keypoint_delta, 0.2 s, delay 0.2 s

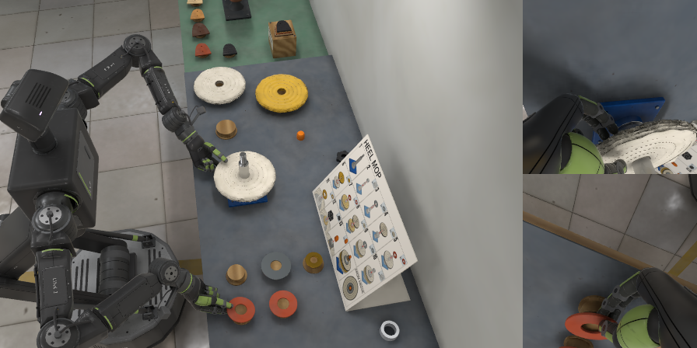R -123 1342 535, 96 27 -13, -26 96 3, 0, tips 15 42 123, 23 54 125, 7 57 124, -10 41 57, -21 40 52. L -150 1308 1014, 80 -1 -60, 3 -100 6, 31, tips 15 -24 124, 23 -70 125, 6 -70 125, -10 -41 62, -22 -39 57. Base. Camera 2182, -2 80 60, 100 2 0

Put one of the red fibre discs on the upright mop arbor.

R497472510505459511510470510t503518492i498488495m499494497r499501499l500500500 L466494524502503499498516502t500504500i500498500m500498500r500500502l500500502 B500500500
